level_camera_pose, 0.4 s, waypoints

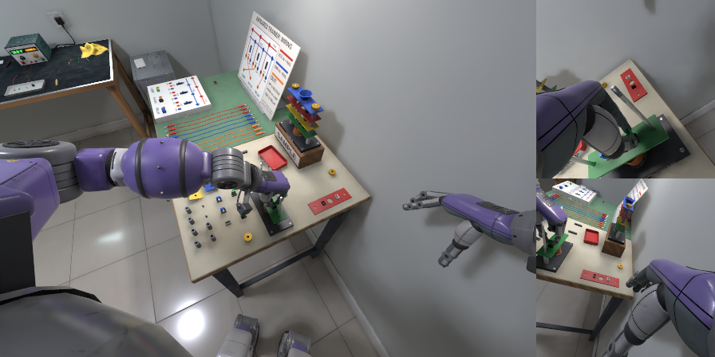R 322 405 155, -17 98 -3, -16 0 99, 96, tips 15 -12 123, 21 106 124, 4 106 125, -13 107 122. L 18 524 288, 0 100 0, -90 0 -43, 1, tips 18 -34 124, 16 -56 125, 6 -45 63, -10 -43 56. Base. Camera 606, 0 82 58, 100 0 0
R581601289483598497484500599096t500500500i500500500m500500500r500500500 L505631322500600500410500457001t500500500i500500500m500500500r500500500 B500500500

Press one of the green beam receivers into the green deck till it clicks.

L503633322503600501410503457000t502470486i506531483m500500499
